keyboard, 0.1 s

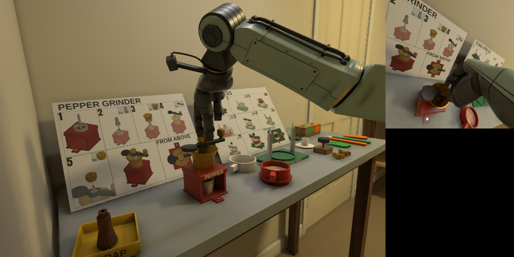R 27 127 541, -1 100 2, -9 -2 100, 4, tips 10 46 146, 32 74 151, 8 65 147, -14 51 69. Camera 1152, -1 20 98, 100 5 0

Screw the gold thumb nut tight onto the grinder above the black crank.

> z34 thumb 0 -3 0 index 0 2 0 middle 0 3 0 ring 0 1 1
